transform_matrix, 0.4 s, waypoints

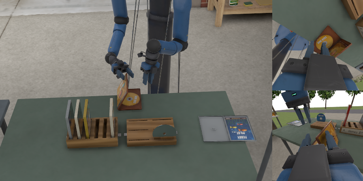R 374 22 118, 53 85 0, 84 -53 14, 52. L 392 163 137, 18 -8 -98, 85 -50 19, 27. Base. Camera 1762 850 1303, -68 -38 -63, -47 88 -2
right matrix: -0.120 0.837 0.534 0.374 0.078 -0.529 0.845 0.022 0.990 0.143 -0.002 0.118; gripper: 0.052
left matrix: 0.501 0.847 0.178 0.392 0.865 -0.495 -0.078 0.163 0.023 0.193 -0.981 0.137; gripper: 0.027
base: 0.000 0.000 0.000

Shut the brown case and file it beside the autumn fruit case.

right matrix: -0.469 0.702 0.536 0.342 0.294 -0.448 0.844 0.067 0.832 0.554 0.004 0.051
left matrix: 0.501 0.847 0.179 0.392 0.865 -0.495 -0.077 0.163 0.023 0.193 -0.981 0.137
